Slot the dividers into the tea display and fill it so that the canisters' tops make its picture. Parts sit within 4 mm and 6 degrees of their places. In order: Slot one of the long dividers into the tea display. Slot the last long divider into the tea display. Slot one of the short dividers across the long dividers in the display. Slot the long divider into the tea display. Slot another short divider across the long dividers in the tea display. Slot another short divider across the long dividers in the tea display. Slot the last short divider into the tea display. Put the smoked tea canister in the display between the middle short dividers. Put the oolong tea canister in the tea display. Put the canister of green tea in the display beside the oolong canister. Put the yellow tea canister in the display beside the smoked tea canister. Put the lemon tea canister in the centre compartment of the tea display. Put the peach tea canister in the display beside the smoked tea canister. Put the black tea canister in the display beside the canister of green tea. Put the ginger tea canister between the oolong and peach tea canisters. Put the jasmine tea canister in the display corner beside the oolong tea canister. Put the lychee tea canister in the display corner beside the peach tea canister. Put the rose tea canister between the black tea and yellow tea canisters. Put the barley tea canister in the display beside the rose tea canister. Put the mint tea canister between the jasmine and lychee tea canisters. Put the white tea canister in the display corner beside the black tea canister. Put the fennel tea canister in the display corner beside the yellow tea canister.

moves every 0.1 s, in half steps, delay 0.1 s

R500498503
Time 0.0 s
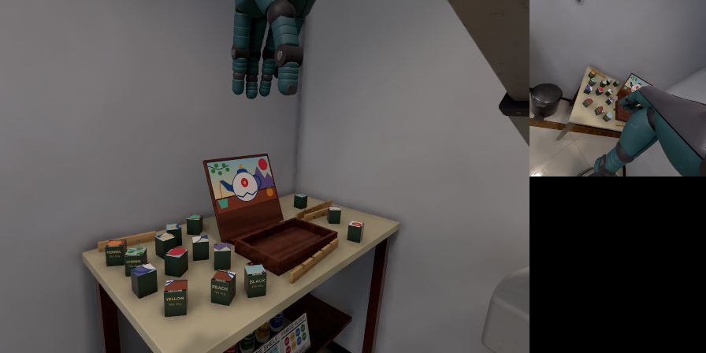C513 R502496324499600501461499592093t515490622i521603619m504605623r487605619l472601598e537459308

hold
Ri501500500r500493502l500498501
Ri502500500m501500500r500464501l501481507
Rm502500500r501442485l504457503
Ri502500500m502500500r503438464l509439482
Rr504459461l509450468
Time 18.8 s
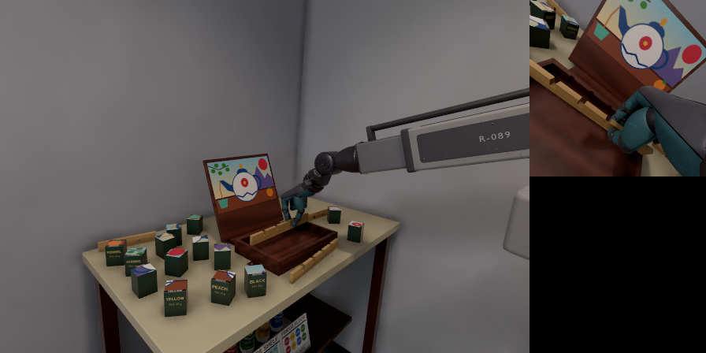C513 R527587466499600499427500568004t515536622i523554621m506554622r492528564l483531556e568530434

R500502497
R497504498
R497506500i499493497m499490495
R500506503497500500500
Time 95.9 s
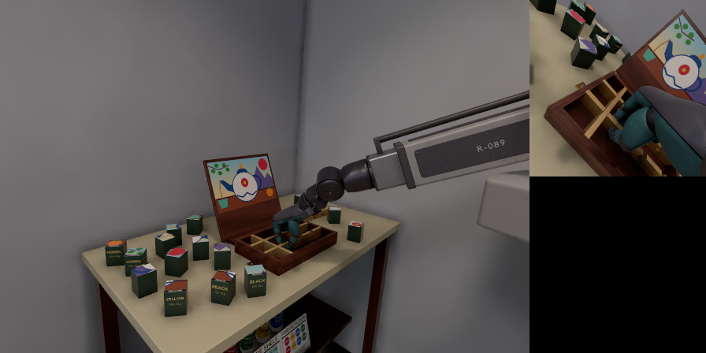C513 R520594438501600508416496555004t514538622i522558622m506555622r492528564l483531556e567536414

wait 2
Rt499514494i500495499m500493497
R500500503t500505498i500498499m500498499r500500499
Rt500499500i500501500m500501500r500500501l500500501
Rr499500500l499500500
Ri500501500m500501500r500500499l500500499
Rt500499500i500501500m500501500r500500499l501500500
Rt499497500i500503501m500503500l501500500
Rt500494500i500507501m500507500r500500503l500499504
Ri501506500r500501506l500499507
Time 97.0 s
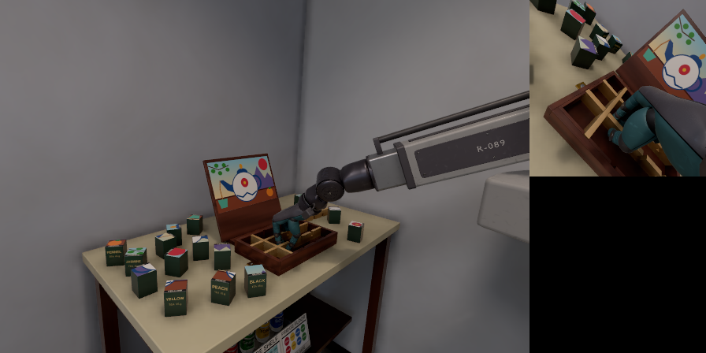C513 R520594438501600508416496555009t514535622i522560622m506558623r492528564l483531556e567536415

R502498501t501497500i501503500l500500507
Rt501500500i501499500m500501500r499502509l500501510
Rt500497500i501502500m500504500
R500496503t500494500i500506500m500507500r499502506
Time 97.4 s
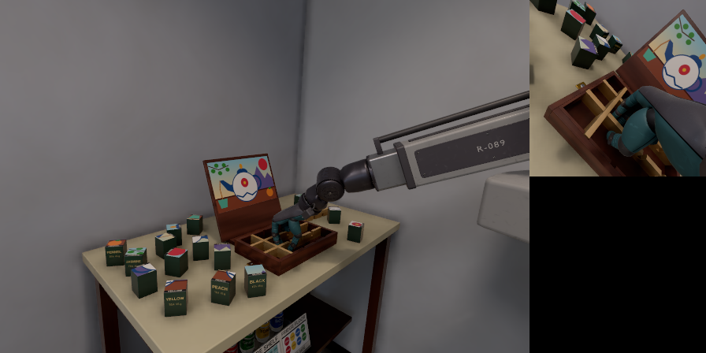C513 R520594438501600508416496555019t515530622i523565623m506564623r492529572l483531563e567536414

R500494503t500493500i500506500m500507500l500502504
R500490503l500501502
R502482501t500498500l500501502
R504472505
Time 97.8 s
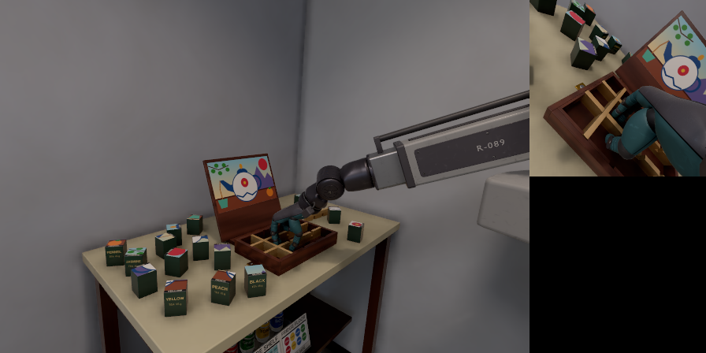C513 R520593438501600508416496555032t515524622i523571623m506571623r491531578l482532569e567535414

R511466526501502498500
R521468548501504498500
R534476575502506497500
R542486594502508497500
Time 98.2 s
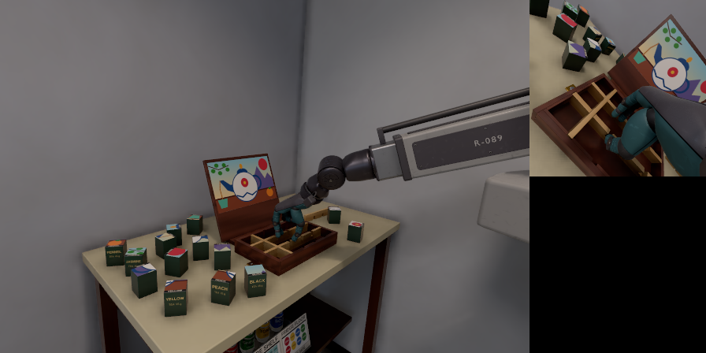C513 R522587443501600509417496556032t515524622i524571623m506571623r491532578l482532570e569530418

R546492602504510495500
R546494602505510496500
R548494603505510496500
R546496602504510495500
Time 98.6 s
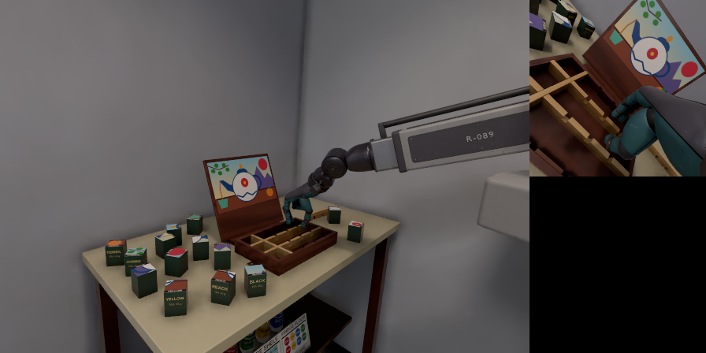C513 R531584463505599510421497561032t515524622i524571623m506571623r491532578l482532570e574527432

R548498603504510495500
R545498604504510495500
R546498602504508495500
R546498602504508495500
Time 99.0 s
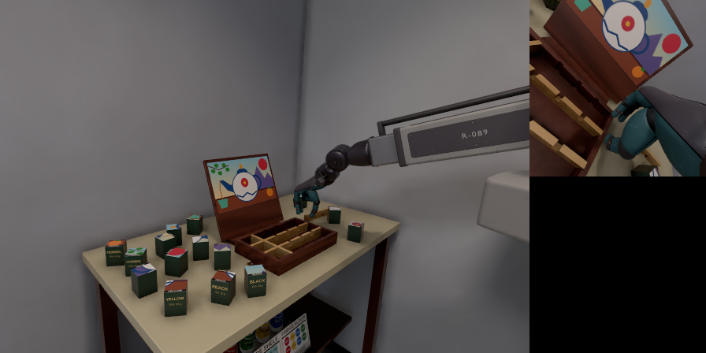C513 R541584484508599512425498566032t515524622i524571623m506571623r491532578l482532570e579527447

R546500602504510495500
R546500602504510495500
R542502591504508495500
R536504579504508495500
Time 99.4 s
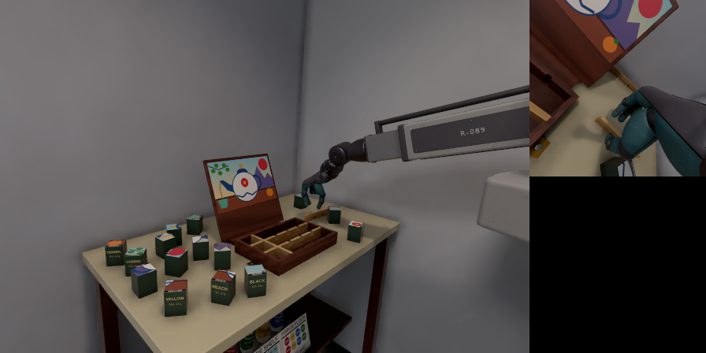C513 R551584505512598513429500571032t515524622i524571623m506571623r491532578l482532570e583527464

R524512555
R515518534501504498500
R508516516
R504510505
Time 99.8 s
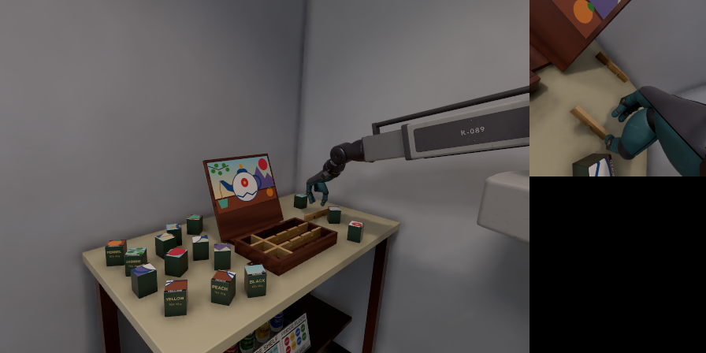C513 R557586518515598513432500574032t515524622i524571623m506571623r491532578l482532570e585529474

hold
hold
hold
hold
R502512504t500502500i500497500m500498500
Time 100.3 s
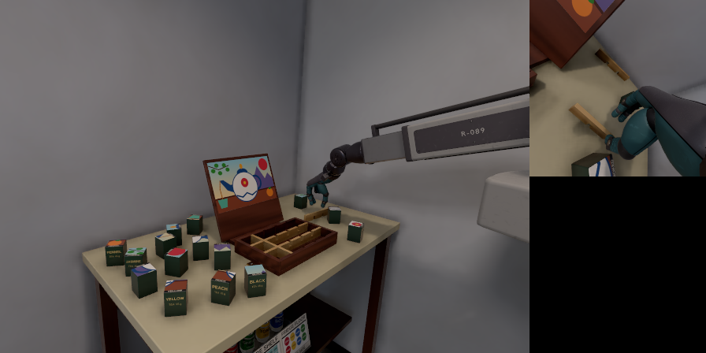C513 R557587518515598514433500574032t515524622i524571623m506571623r491532578l482532570e585530474

R504522505t500506500i500494500m500495500
R504530505i500494500
R505532504t500505500i500493500m500495500
R503532502t500504500i500494499m500495500
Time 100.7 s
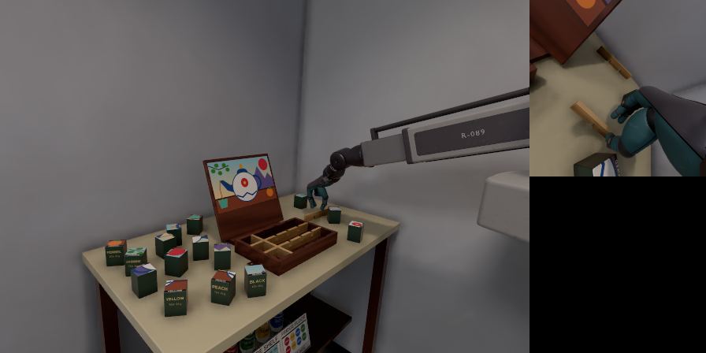C513 R557591519515598514433500574024t515528622i524566623m506568623r491532578l482532570e585534475

R502526501t500504500i500494499m500495500
R500518503t500504500m500495500
R502512501t500504500m500495500
R502506501t500504500i500498500m500495500
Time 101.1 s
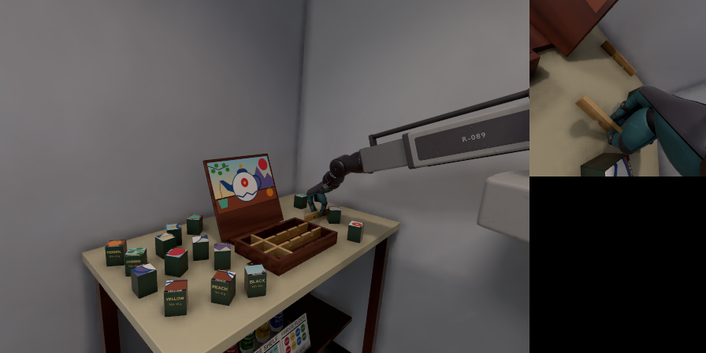C513 R557596519515598514433500574013t515532622i524559622m506562623r491532578l482532570e585538475

Rt500504500i500496499m500495500
Rt500505500m500495500
Rt500500499i500496499m500499500
Rt500504498i499500500m500498499
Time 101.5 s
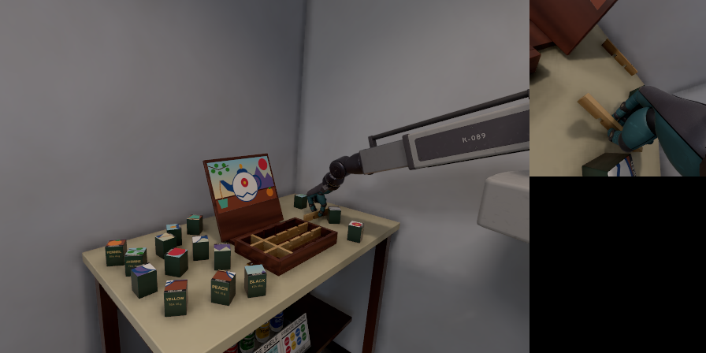C513 R557597519515598514433500574006t515535623i524557622m506557623r491532578l482532570e586539475

Rt501509496i499498499m500496497r500499497l501500498
Rt502514495i499496499m500494497r500499496l501499496
hold
Rt501511496i499494499r500499496l501499496
